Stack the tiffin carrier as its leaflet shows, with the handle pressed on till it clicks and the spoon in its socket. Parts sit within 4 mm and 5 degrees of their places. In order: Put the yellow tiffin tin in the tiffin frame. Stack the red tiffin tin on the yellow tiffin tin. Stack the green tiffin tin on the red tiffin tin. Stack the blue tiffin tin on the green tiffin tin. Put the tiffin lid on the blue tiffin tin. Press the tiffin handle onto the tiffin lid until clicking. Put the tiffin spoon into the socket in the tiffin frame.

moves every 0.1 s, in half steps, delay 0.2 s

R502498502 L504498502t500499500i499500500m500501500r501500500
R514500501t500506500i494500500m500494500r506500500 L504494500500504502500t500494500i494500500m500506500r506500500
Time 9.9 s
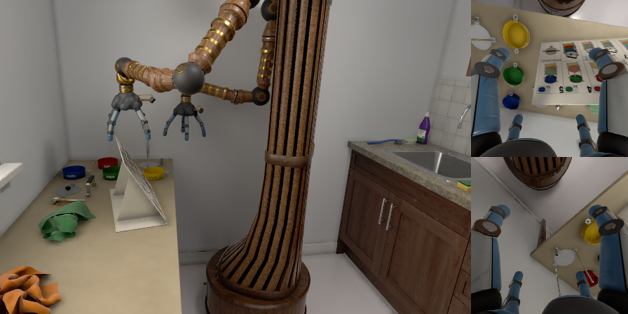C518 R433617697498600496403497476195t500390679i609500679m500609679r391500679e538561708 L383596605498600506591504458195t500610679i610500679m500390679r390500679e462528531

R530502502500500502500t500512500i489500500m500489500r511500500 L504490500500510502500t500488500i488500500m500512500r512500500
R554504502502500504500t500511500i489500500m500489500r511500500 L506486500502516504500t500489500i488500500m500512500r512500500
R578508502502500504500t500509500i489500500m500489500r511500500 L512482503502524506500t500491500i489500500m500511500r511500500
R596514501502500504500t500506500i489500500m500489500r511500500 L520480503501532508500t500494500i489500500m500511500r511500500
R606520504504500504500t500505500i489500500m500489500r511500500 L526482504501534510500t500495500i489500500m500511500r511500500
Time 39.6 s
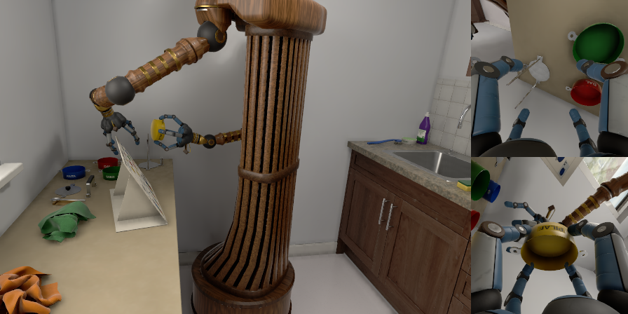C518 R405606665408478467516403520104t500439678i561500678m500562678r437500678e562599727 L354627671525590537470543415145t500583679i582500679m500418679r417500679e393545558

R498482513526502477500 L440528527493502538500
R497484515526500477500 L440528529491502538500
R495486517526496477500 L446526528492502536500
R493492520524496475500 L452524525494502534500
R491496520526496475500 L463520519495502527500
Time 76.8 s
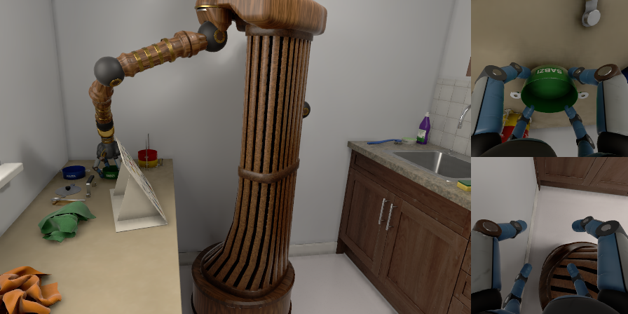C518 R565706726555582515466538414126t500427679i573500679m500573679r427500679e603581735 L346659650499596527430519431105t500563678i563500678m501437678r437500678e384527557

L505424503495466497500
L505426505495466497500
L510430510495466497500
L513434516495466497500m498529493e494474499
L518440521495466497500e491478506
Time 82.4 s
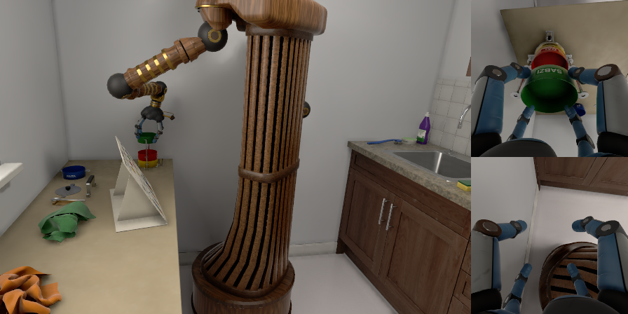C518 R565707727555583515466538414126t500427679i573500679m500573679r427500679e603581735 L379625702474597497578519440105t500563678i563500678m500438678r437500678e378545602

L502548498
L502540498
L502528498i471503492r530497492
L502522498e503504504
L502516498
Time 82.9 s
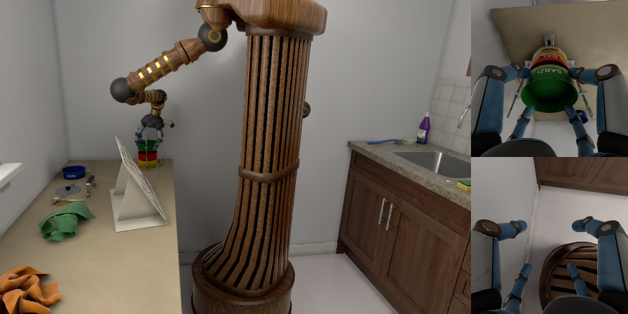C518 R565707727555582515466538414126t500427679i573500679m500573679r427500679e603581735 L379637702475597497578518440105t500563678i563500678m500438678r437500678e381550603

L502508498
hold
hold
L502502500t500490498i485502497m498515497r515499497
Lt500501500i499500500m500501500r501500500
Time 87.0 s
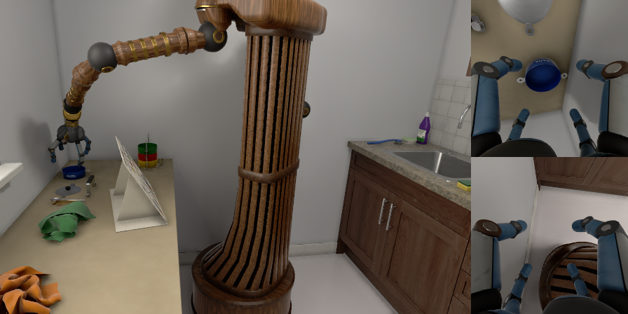C518 R565706726555582515466538414126t500427679i573500679m500573679r427500679e603581735 L297639640477595521441504419145t500583679i583500679m500417679r417500679e377516564

hold
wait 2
L504496501
L503502504500500498500t500492500i494500500m500506500r506500500
L501512508501500494500
L499526516502502487500
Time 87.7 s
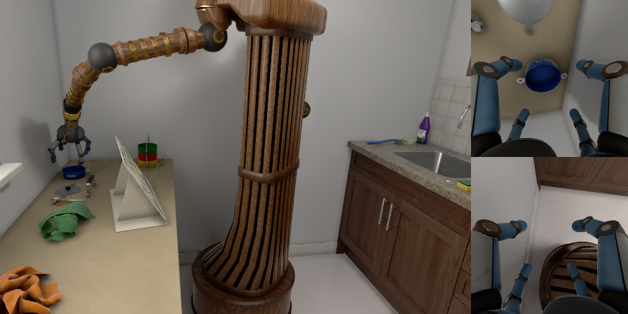C518 R565706726555582515466538414126t500427679i573500679m500573679r427500679e603581735 L297639639477595521441504419145t500583679i583500679m500417679r417500679e377516564

L496538523502502479500t500499500i495500500m500505500r505500500
L497546525504502479500
L500548520503502485500
L502548512502502491500t500498500i498500500m500502500r502500500e500542553
L503548506t500493500i491500500m500509500r509500500
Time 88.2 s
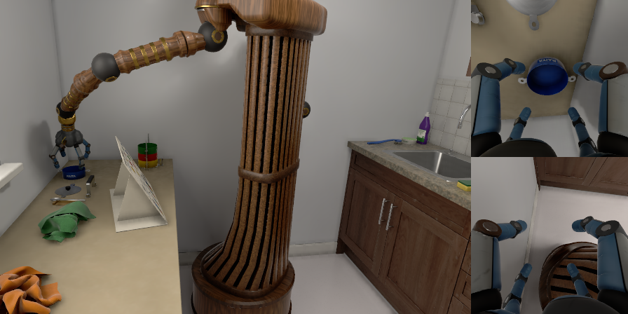C518 R565706726555582515466538414126t500427679i573500679m500573679r427500679e603581735 L297646643489597523441513420131t500575679i576500678m500424678r424500678e376527574

L502544502t500498500i497500500m500503500r503500500
L503536504i501500500m500499500r499500500
L502522502
hold
hold
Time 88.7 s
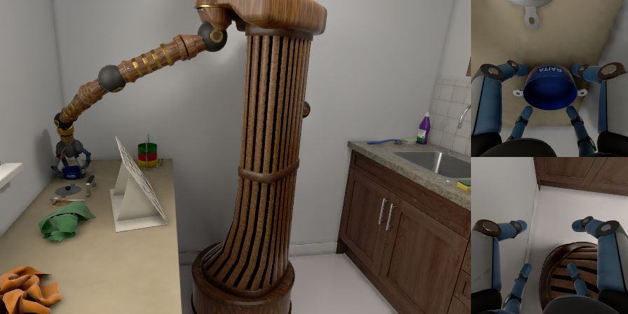C518 R565707726555582515466538414126t500427679i573500679m500573679r427500679e603581735 L297660646496597525441518421121t500572679i570500679m500430679r430500679e377537585

hold
Li503501501
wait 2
Lt500494500i495501500m500506500r506500500
Lt500489500i489500500m500511500r511500500
Lt500488500i488500500m500512500r512500500
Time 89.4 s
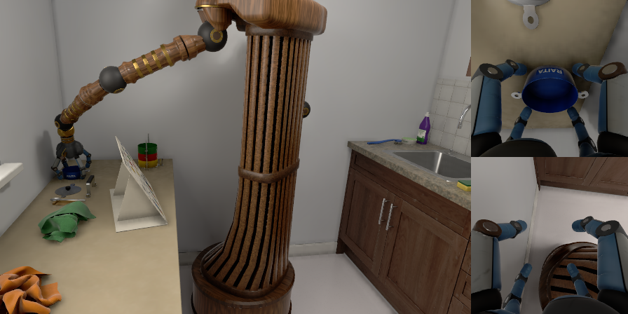C518 R565707726555582515466538414126t500427679i573500679m500573679r427500679e603581735 L297661646495597525441517421127t500573679i572500679m500427678r427500678e377538586

Lt500497500i495500500m500505500r505500500
Lt500492499i488500498m499513498r513500498
Lt500485497i477500495m499524495r525500495
Lt500480495i471500492m499530492r531500492
Li472500493m499529493r530499493
L502488500m499528493r529499493
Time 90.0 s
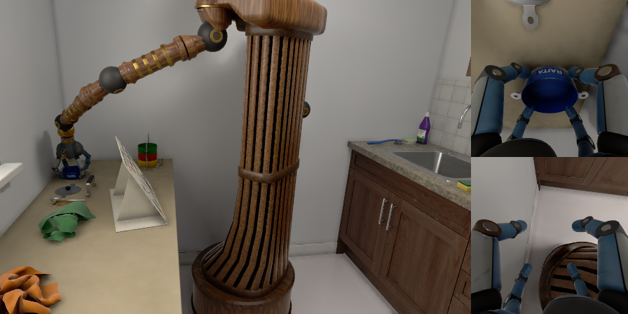C518 R565706726555582515466538414126t500427679i573500679m500573679r427500679e603581735 L297662646495597525441517421106t500563679i562500678m501437678r436501678e377538585

L502472500500498500500i473501493
L505456503498492498500
L510444508498482498500e485454476
L520438521498472498500e483440475
L533434537497466496500e482434481
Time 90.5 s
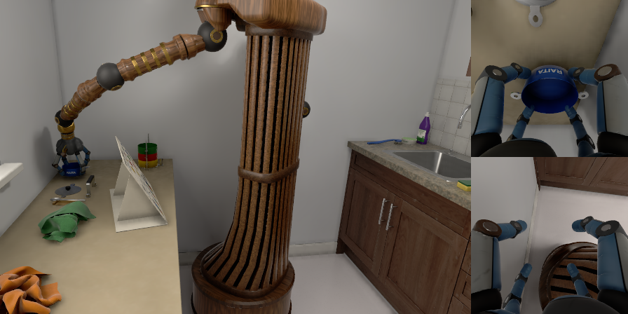C518 R565706726555582515466538414126t500427679i573500679m500573679r427500679e603581735 L297656646495597524445517418105t500562678i562500678m501437678r437501678e376534582

L548438552497466496500e482436491
L558446562498468498500e482442501
L564452571498470498500e481448518
L567458575497468496500e481456530
L567460577499468496500e482464536
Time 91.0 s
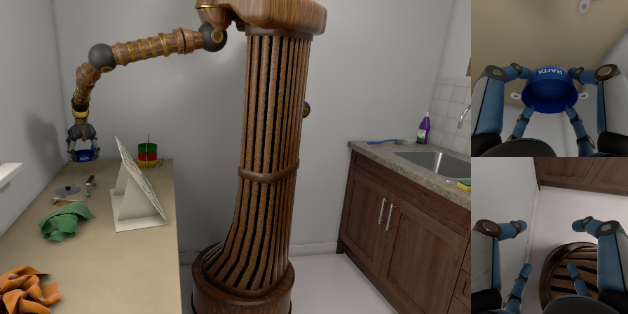C518 R565706726555582515466538414126t500427679i573500679m500573679r427500679e603581735 L306642657489598519470515406105t500562678i562500678m501437678r437501678e372516577

L571462574500466498500e485470537
L572462570498466498500e485472541
L575462565498466498500
L582462558498464498500
L587460551500464498500e492486534
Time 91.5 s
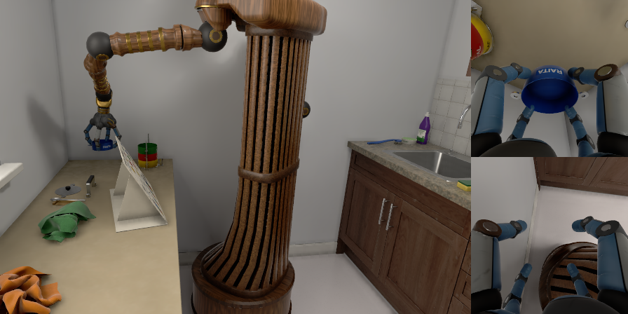C518 R565707726555582515466538414126t500427679i573500679m500573679r427500679e603581735 L324631677485598513502514401105t500562678i562500678m501437678r437501678e367506586

L589462542500466500500
L592462536500466502500m497528493
L595464529500466502500
L596464525500466502500e496500531
L600466522500466502500e495498538
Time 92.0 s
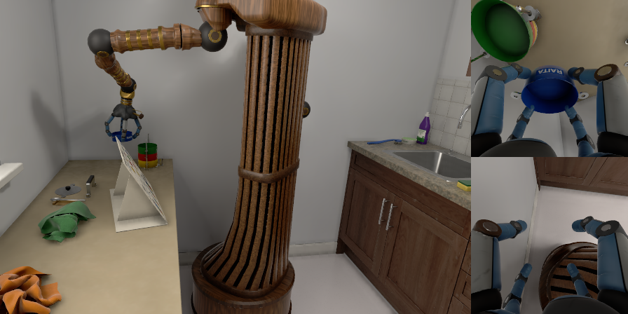C518 R565707726555582515466538414126t500427679i573500679m500573679r427500679e603581735 L350620691481598507538514408105t500562678i562500678m501437678r437501678e365502593

L600464522500470502500
L597470521500470502500
L595478519500468502500
L580490516500468502500
L557506510498470502500e504532546
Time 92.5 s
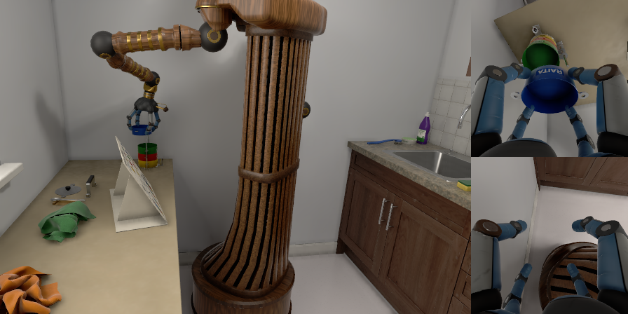C518 R565707726555582515466538414126t500427679i573500679m500573679r427500679e603581735 L373612696477597502561516422105t500562678i562500678m500437678r437501678e364504602

L532516506500476502500e504524534
L515516503500484502500e504520520
L506512499500490502500e503518507
Le501504504
hold
